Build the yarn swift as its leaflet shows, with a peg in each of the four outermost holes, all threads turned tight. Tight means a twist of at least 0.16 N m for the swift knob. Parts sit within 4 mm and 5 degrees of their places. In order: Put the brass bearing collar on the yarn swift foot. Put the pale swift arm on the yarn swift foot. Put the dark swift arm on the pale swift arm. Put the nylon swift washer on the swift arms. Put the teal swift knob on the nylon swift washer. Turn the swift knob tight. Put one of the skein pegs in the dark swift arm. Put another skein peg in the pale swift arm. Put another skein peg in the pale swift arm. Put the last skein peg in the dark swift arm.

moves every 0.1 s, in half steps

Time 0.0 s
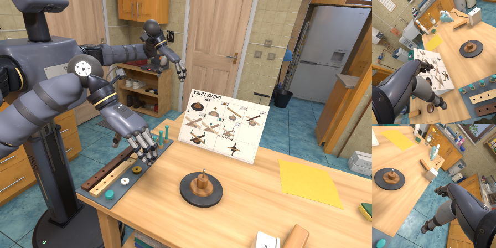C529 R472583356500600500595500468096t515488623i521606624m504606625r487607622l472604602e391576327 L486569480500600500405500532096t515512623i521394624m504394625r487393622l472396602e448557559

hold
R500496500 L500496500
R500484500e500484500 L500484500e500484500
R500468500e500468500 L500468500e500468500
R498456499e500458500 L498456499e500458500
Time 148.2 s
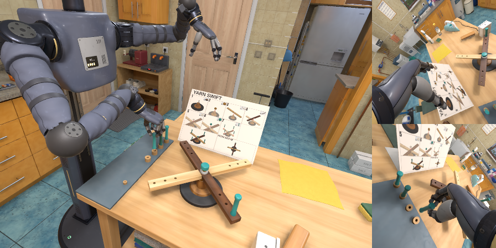C529 R474622437501600500599499513013t515532624i524561626m506559625r490541557l478541551e429577354 L522541477500600500408500539096t515512623i521394624m504394625r487393622l472396602e489529559

R513468406m500493497r499501499e457446424
R513468406i498490497r500502499e451446428
R513470406t502516495
R513470406t502517495
R513472404
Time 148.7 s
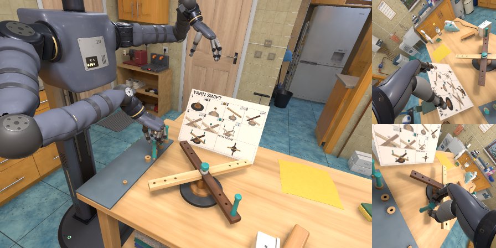C529 R478613411501600500599499513013t516532624i524561626m506558625r490543556l478542551e415563336 L521541477500600500408500539096t515512623i521394624m504394625r487393622l472396602e489529558

R513474404
R514478402
R513482404
R514490410e451460476
R513496420
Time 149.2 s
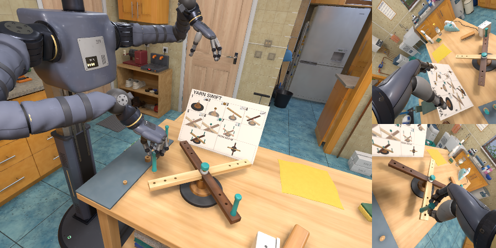C529 R482608385500600500599500513013t516532624i524561626m506559625r490543556l478542551e399551326 L521541477500600500408500539096t515512623i521394624m504394625r487393622l472396602e489529558

R510500442
R506502466
R502502486
hold
R500500500
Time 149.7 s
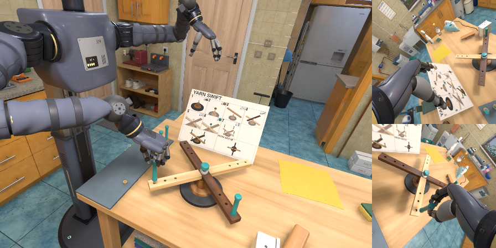C529 R483608376500600500599500513013t516532624i524561626m506559625r490543556l478542551e395549325 L521541477500600500408500539096t515512623i521394624m504394625r487393622l472396602e489529558

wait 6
R499500502
hold
hold
hold
R497502510
R496506520
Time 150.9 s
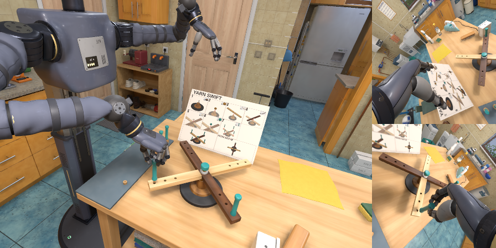C529 R483609378500600500599500513013t516532624i524561626m506559625r490543556l478542551e395549325 L521541477500600500408500539096t515512623i521394624m504394625r487393622l472396602e489529558

R497508518
R498510508
R499514504
R499516502
R500516500
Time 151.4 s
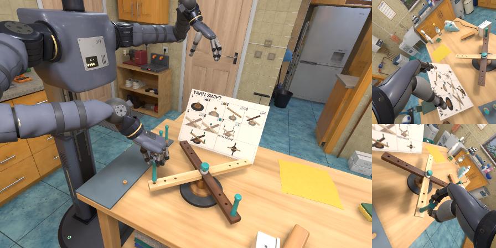C529 R482612379500600500599500513013t516532624i524561626m506559625r490543556l478542551e396551325 L521541477500600500408500539096t515512623i521394624m504394625r487393622l472396602e489529558

R501516498
R500516500
R498514499
R498510499
hold
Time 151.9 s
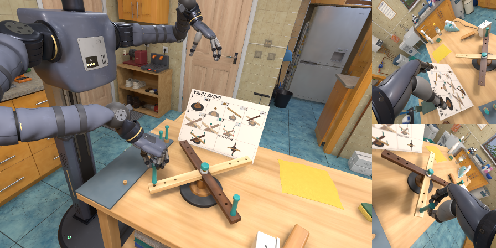C529 R483615379501600500599499513013t516532624i524561626m506559625r490543556l478542551e396553326 L521541477500600500408500539096t515512623i521394624m504394625r487393622l472396602e489529558

hold
hold
R500494500
R500484500t501517494i498489496
R501474496
R500468492
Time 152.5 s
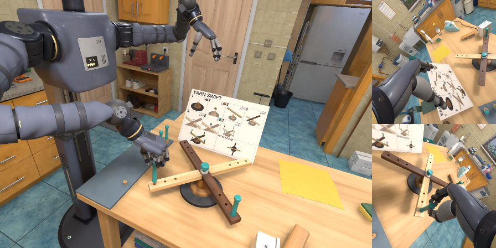C529 R483612379500600500599500513013t515532624i524560626m506559625r490543556l478542551e396552325 L522541477500600500408500539096t515512623i521394624m504394625r487393622l472396602e489529558

R502474486
R503486484
R502496488
R502498494
hold
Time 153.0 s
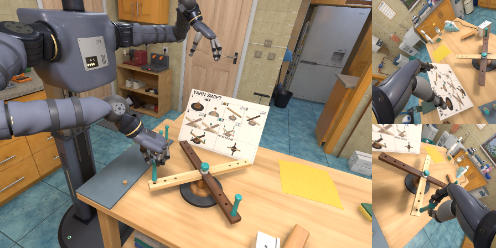C529 R483608376500600500599500513013t515532624i524560626m506559625r490543556l478542551e395549325 L521541477500600500408500539096t515512623i521394624m504394625r487393622l472396602e489529558

hold
hold
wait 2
R497504510
R497508518
R498510514
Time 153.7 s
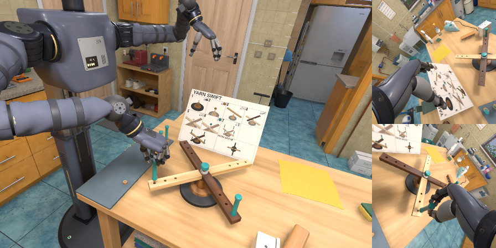C529 R483609378500600500599500513013t515532624i524560626m506559625r490543556l478542551e395550325 L521541477500600500408500539096t515512623i521394624m504394625r487393622l472396602e489529558

R498510508
R499510502
R502512501
R502508501
R499502502
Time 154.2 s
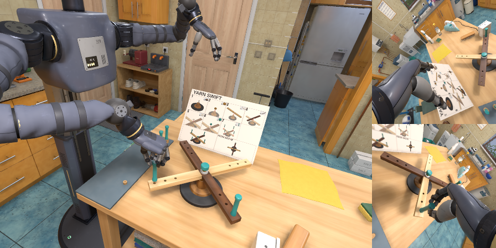C529 R483612379500600500599500513013t515532624i524560626m506559625r490543556l478542551e396552325 L521541477500600500408500539096t515512623i521394624m504394625r487393622l472396602e489529558

R497500503
R496500501
hold
R497500497
R499500496
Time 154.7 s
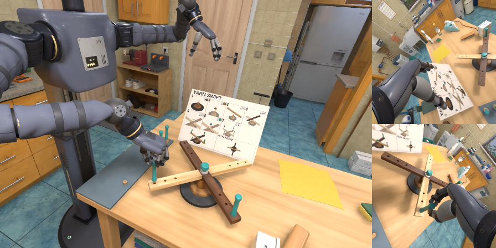C529 R482612379500600500599500513013t515532624i524560626m506559625r490543556l478542551e395552325 L521541477500600500408500539096t515512623i521394624m504394625r487393622l472396602e489529558

R503500497
R504498499
R503498503
R501502503
R497504501
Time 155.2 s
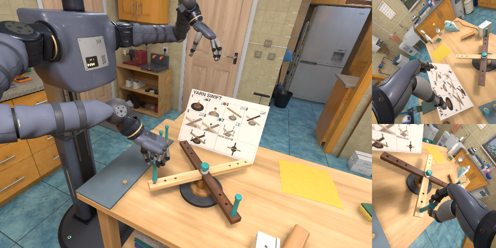C529 R483612379500600500599500513013t515532624i524560626m506559625r490543556l478542551e396552325 L521541477500600500408500539096t515512623i521394624m504394625r487393622l472396602e489529558

R497510501
R498514499
R500516500e504500501
R500514500
hold
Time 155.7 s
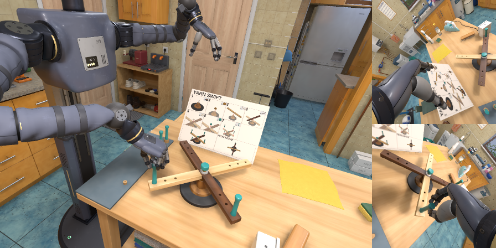C529 R483615379500600500599500513013t515532624i524560626m506559625r490543556l478542551e396552326 L521541477500600500408500539096t515512623i521394624m504394625r487393622l472396602e489529558

hold
hold
Rt501509498i499494498m500497499
Rt501500500i500499500m500499500
Rt500498500i500502500m500501500
Rt500498500i500503500m500503500
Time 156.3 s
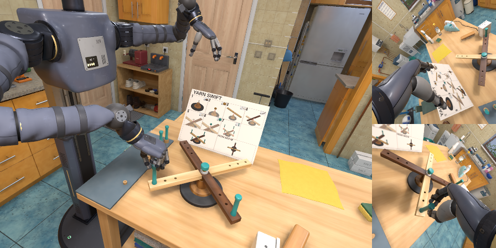C529 R483615379500600500599500513015t516530625i524561626m506559626r490543556l478542551e396553326 L521541477500600500408500539096t515512623i521394624m504394625r487393622l472396602e489529558

Rt500497500i500504500m500504500
Rt500494500i500507500m500509500r500499502l500499501
Rt500496500r500498505l501498505
Rr500499504l500499503
Rr500498506l501498506
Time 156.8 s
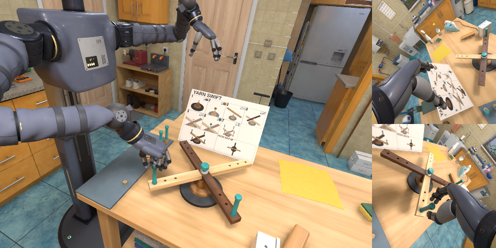C529 R483615379500600500599500513029t515525624i524569626m506568626r490542560l478540554e396553326 L521541477500600500408500539096t515512623i521394624m504394625r487393622l472396602e489529558

Rr500499505
hold
Rr500500502l500500502
Rr500500502
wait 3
Li501500500r500508501l500501501
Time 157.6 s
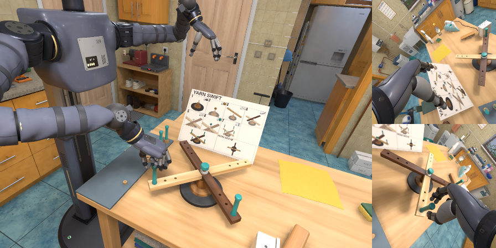C529 R483615379500600500599500513029t515525624i524569626m506569626r490541566l478539559e396553326 L521541477500600500408500539096t515512623i521394624m504394625r487393622l472396602e489529558

Li502500500m501500500r500538496l502520507
Lm502500500r502563471l505552499
Li502500500r502555450l507563471
Lr502528451l505543452
Lr501505472l502514460
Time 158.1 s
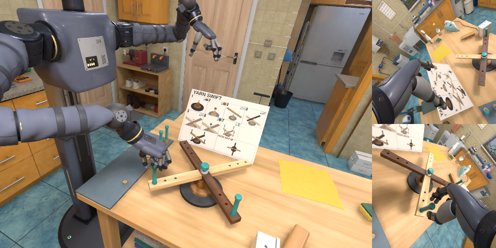C529 R483615379500600500599500513029t515525624i524569626m506569626r490541566l478539559e396553326 L521541477500600500408500539096t515512623i524395624m506394625r489460572l479463570e489529558

Ll500500484
Lr500499497l501500498
R500494500 L498504499t500492501i500511501m500508500r500500498l501500497
R500482500 L492514498t500488501i500515501m500512500
R492474498 L485532495t500488501i500513500m500512500
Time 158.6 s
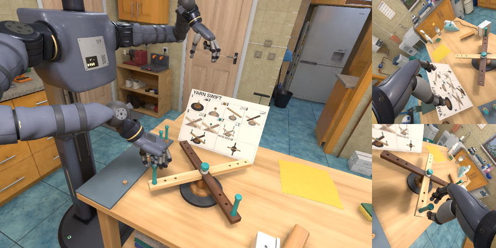C529 R483613379500600500599500513029t515525624i524569626m506569626r490541566l478539559e396552326 L520544477500600500408500539083t515503624i524407626m506403625r490460566l479461560e489530559

R481476494500502500500 L478554491t500488500i500511500m500512500
R461480484500504500500 L469570486501500503500t500487500i500512500m500512500
R435484473500506500500 L463580484t500487500i500513500m500512500
R415490465500506500500i499499500 L459586483501500503500t500488500i500512500m500512500
R406492460500506500500 L459588483t500489500i500511500m500512500
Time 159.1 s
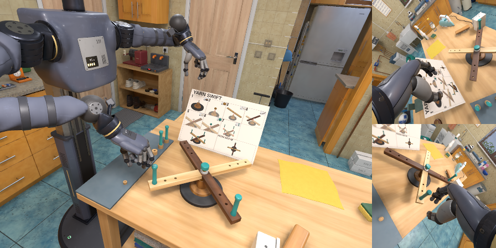C529 R467609372501600500600499508029t515525624i524569626m506569626r490541566l478539559e381547323 L512564473498600501408498539047t515485624i524425625m506421625r490460566l479461560e488536560

R400494458500508500500 L459588483499500502500t500490500i500505500m500511500
R400496458500508500500 L459588485t500493500i500504500m500505500
R402496459499508502500 L461588486501500503500t500498500m500504500e503530490
R402494459499508502500 L461588484t500499500i500502500
R402496459502506501500 L461586484501500503500t501491498i499506499m500506498r500500498l500499498
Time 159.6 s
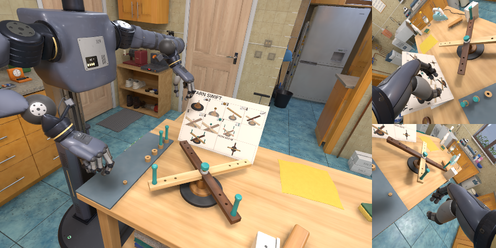C529 R440607360501600499600499501029t515525624i523568626m506569626r490541566l478539559e350532327 L501589468496600502408496539032t515477624i524431625m506430625r490460566l479461560e488545558

R402496459502506501500 L459586485501500503500t500497499i500502499m500502499r501500500l500499500
R406496460499506502500e412432560 L458586487501500503500t499500500i500499500m501499500r500500501l500500501
R411496464499506502500e426434563 L456586488t499504501
R429496472 L451584489498500499500
R452498481 L448582492497500495500
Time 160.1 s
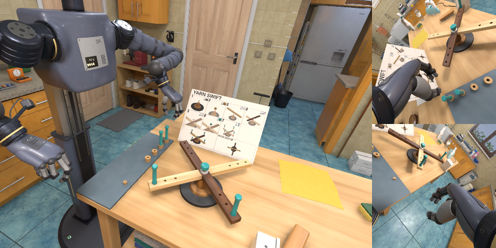C529 R418606351501600500600499496029t515525624i523568626m506569626r490541566l478539559e328513343 L489610465495600502408495539030t515476624i524431625m507430625r490460566l479461560e487559553

R474498488500502500500 L449578495498500493500e485552483
L454570494497500495500
L461554496497500495500
L473536498
L485518500
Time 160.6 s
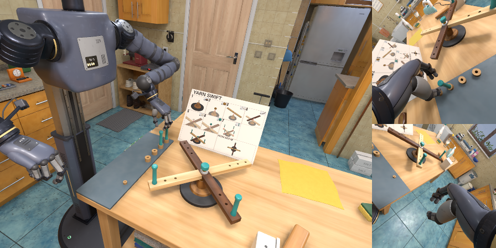C529 R415606350501600500600499495029t515525624i523568626m506569626r490541566l478539559e326510345 L478627463500600500408500539031t515476624i524431625m507430625r490460566l479461560e483571550

R500500500
hold
L500500500
hold
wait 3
L503506499
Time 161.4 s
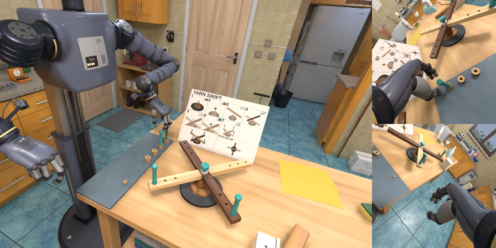C529 R415606350501600500600499495029t515525624i523568626m506569626r490541566l478539559e327510345 L478627464500600500408500539031t515476624i524431625m507430625r490460566l479461560e483572549

L504514499
L503522499
L500524500
L500520500
L500516500t500495500i500504500m500504500
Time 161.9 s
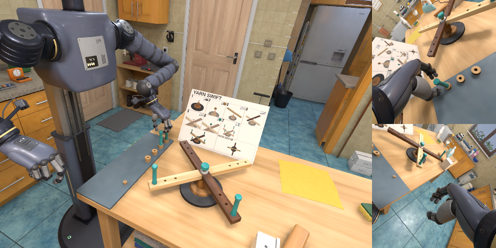C529 R415606350501600500600499495029t515525624i523568626m506569626r490541566l478539559e327510345 L478633463500600500408500539030t515476624i524431625m507430625r490460566l479461560e482574549

L500510500i500505500
L500504500t500495500m500505500
Lt500495500i500505500m500505500
Li500505500m500505500
Lt500496500i500505500m500505500
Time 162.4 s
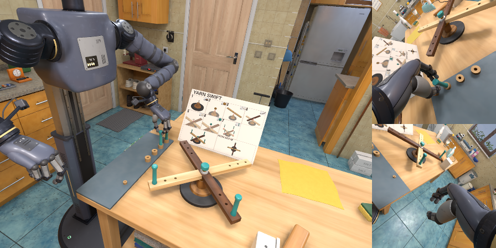C529 R415606350501600500600499495029t515525624i523568626m506569626r490541566l478539559e327510345 L478634463500600500408500539017t515470625i524438626m507438625r490460566l479461560e481574549

Lt500501500i500501500m500505500
Lt501495498i500502499m499501499r500500499l500500499
Lt501488496i499504498m499503498r500500497l500500497
Lt502482495i499507498m499504498l501500497
Lt501488497i499506498r500500497
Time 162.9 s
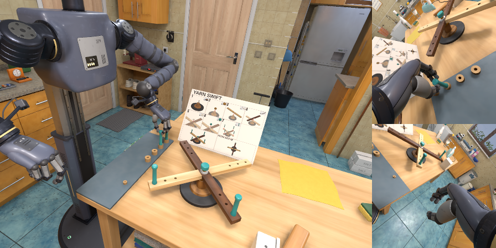C529 R415606350501600500600499495029t515525624i523568626m506569626r490541566l478539559e327510345 L478633463500600500408500539013t515467624i524438625m506438625r490460564l479461557e481574549

Li499507498m500505498r500500497l501499497
Lm500506497
Lt501489497r500500497
L500488500r500500497l500500498
L500476500t501488496i498508498l500500498
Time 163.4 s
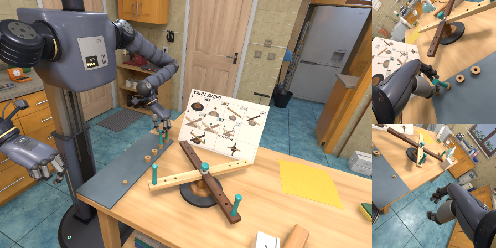C529 R415606350501600500600499495029t515525624i523568626m506569626r490541566l478539559e327510345 L478632463500600500408500539013t515467624i524439625m506439625r490460560l479460554e482574549

L504470501t501487496r500499497l500500498e511486499
L511468499l500499498e515482498
L535470494e514476502
L560474489501500498500t501486496i499508497m500506498r500499499e517470505
L579478487l500499499e518466503
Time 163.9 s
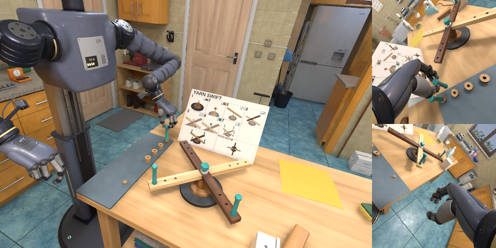C529 R415606350501600500600499495029t515525624i523568626m506569626r490541566l478539559e327510345 L488624462501600500408500539013t515467624i524439625m506439625r490459557l478459552e485568550

L591478483e519468500
L597478478t501485495i498508497r499499499e521470494
L598478474498500499500m500507497e521476486
L596478469i498509497r500499499e522480477
L592478466t502485495r500499499e524484470
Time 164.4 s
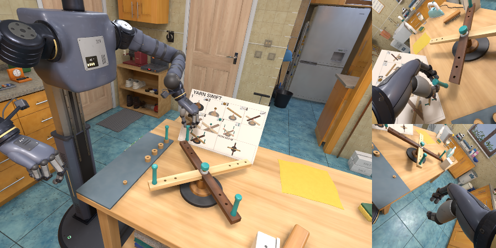C529 R415606350501600500600499495029t515525624i523568626m506569626r490541566l478539559e327510345 L514618455500600500408500539013t514467624i524439625m506439625r490458556l478458551e491561547

L592480462e525488462
L590480459e525490455
L589480457e526488451
L588480452
L585480449500500500500
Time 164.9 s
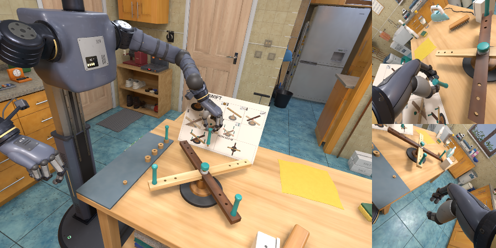C529 R415606350501600500600499495029t515525624i523568626m506569626r490541566l478539559e327510345 L539613443500600500408500539013t514467624i524439625m506439625r490457556l478458551e498558534

L583482449
L584484447
L584484447
L584486447e516482417
L584488447
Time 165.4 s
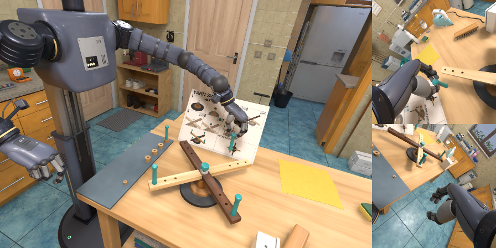C529 R415606350501600499600499495029t515525624i523568626m506569626r490541566l478539559e326510345 L562609429499600500408499539013t514467624i524439625m506439625r490457556l478458551e503555513

L579492449
L569496455
L550498467
L529500482
L513502493
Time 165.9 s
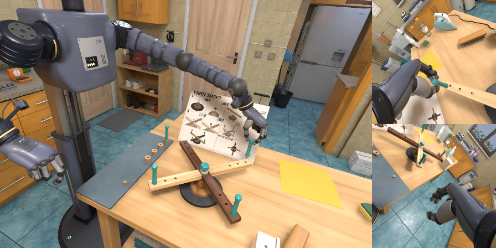C529 R415606350501600500600499495029t515525624i523568626m506569626r490541566l478539559e326510345 L576608420500600500408500539013t514467624i524439625m506439625r490457556l478458551e503552492

hold
hold
Lt503485495
hold
hold
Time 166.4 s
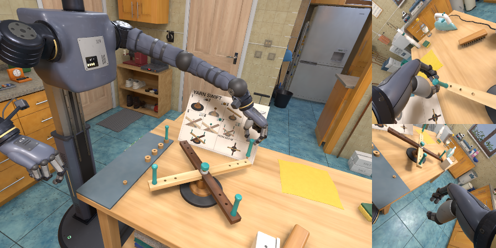C529 R415606350501600500600499495029t515525624i523568626m506569626r490541566l478539559e327510345 L576608420500600500408500539013t514467624i524439625m506439625r490457556l478458551e502552492

hold
hold
L495504494
L491508489
L491510489
L495510494
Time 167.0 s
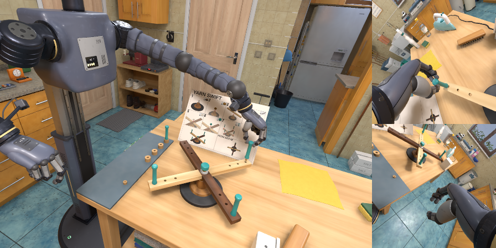C529 R415606350501600500600499495029t515525624i523568626m506569626r490541566l478539559e327510345 L574610418500600500408500539013t515467624i524439625m506439625r490457556l478458551e502553491

L498512499
L499516502
L500516500
L500516500
L500514500
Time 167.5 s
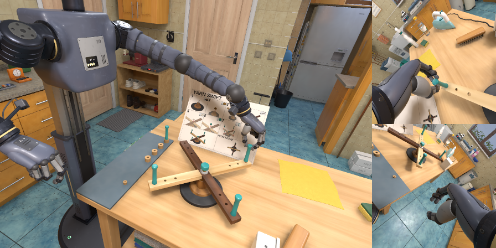C529 R415606350501600500600499495029t515525624i523568626m506569626r490541566l478539559e327510345 L574614418500600500408500539013t515467624i524439625m506439625r490457556l478458551e501555489

L500514500
L500508500
hold
hold
Lt501492498i499505499m500504499
Lt499500500i500501500m500501500
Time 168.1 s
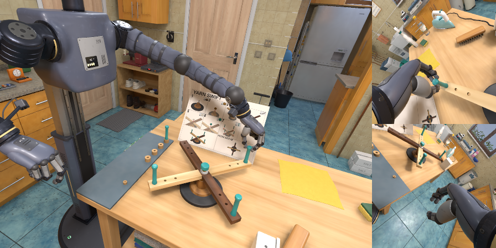C529 R415606350501600500600499495029t515525624i523568626m506569626r490541566l478539559e327510345 L574615418500600500408500539013t515467624i524439625m506439625r490457556l478458551e501556489

Lt500502500i500499500m500499500
Lt500503500i500497500m500497500
Lt500503500i500496500m500496500
Lt501505500i500494500m500494500r500501502l500501501
Lr500502506l500500503
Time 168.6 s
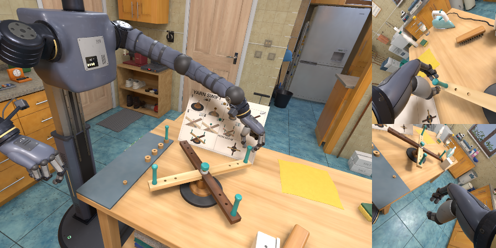C529 R415606350501600500600499495029t515525624i523568626m506569626r490541566l478539559e327510345 L574615418500600500408500539022t514472624i524435626m506434625r490458556l478458551e501556489

Lr500501504l500501504
Lr500502504l501503504
Lr500501505l501502505
hold
Lr500499503
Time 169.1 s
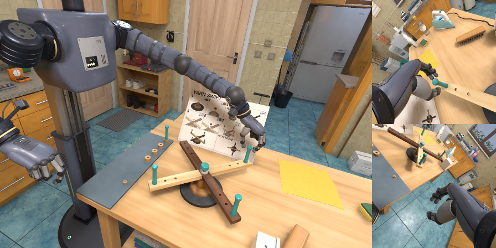C529 R415606350501600500600499495029t515525624i523568626m506569626r490541566l478539559e327510345 L574615418500600500408500539028t515475624i524432626m506432625r490460564l479461558e501556489

Lr500500502l500500502
hold
Lr500500501
L500494500
L500482500
L494474505t500502500i500499500m500499500
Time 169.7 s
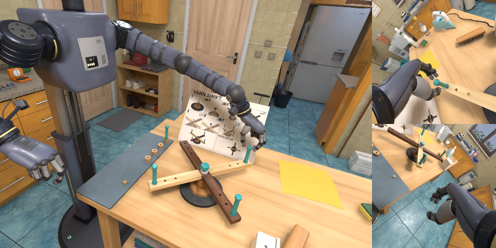C529 R415606350501600500600499495029t515525624i523568626m506569626r490541566l478539559e327510345 L574613418500600500408500539028t515475624i524432626m506432625r490460566l478461560e501555489

L484474512499504497500
L465482525499508497500t500501500m500499500e512496569
L441492542500508500500e511498592
L422500555500510500500
L412506558499510502500
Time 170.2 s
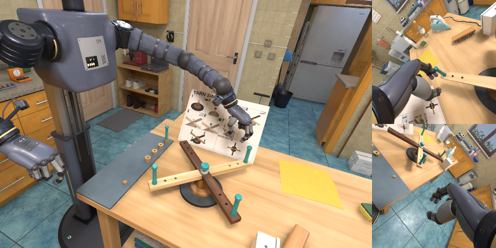C529 R415606350501600500600499495029t515525624i523568626m506569626r490541566l478539559e327510345 L560610427502600499411502545030t515476624i524431626m506430625r490460566l478461560e503555509

L410510560499510502500
L410516560501512503500
L410520560501512503500
L411522558501510503500e477502581
L410524560501510503500e474498576
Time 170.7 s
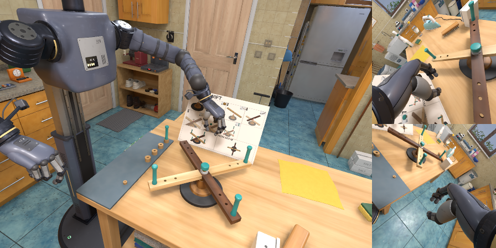C529 R415606350501600500600499495029t515525624i523568626m506569626r490541566l478539559e327510345 L536614443502600499416502554030t515476624i524431626m506430625r490460566l478461560e498558534

L410524560501510503500
L412522560501510503500
L412522558501510503500
L411522558499510502500
L411522558499510502500
